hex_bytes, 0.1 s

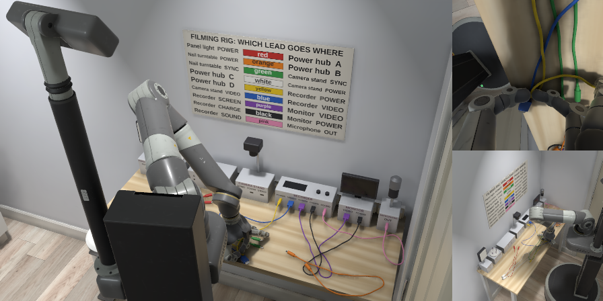R -32 1307 1156, 9 100 -3, 66 -4 75, 2, tips 0 -7 158, 30 125 157, 0 18 160, -30 125 157. Base. Camera 1312, -3 59 81, 100 6 0

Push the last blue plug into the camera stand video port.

800800800800800800FFF80082B7E68007E580E8007BF7D98007F280E800800800
